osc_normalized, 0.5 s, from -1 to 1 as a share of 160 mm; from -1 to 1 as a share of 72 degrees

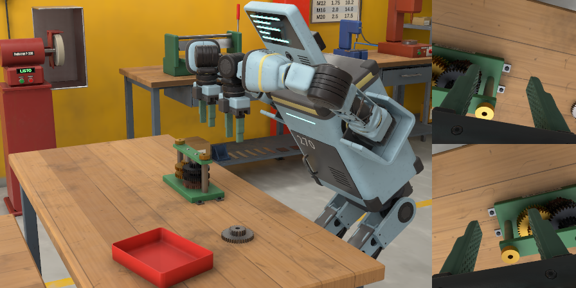R 477 -89 191, 0 1 -100, 1 100 1, 55. L 476 96 186, -1 0 -100, 0 100 0, 55. Base. Camera 1282 1625 643, -42 -87 -27, -90 44 0

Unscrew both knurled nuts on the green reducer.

[0.000, 0.000, 0.000, 0.000, 0.000, 0.000, 0.01, 0.002, 0.000, 0.000, 0.000, 0.000, 0.000, -0.01, 0.519, -0.068, 0.007]
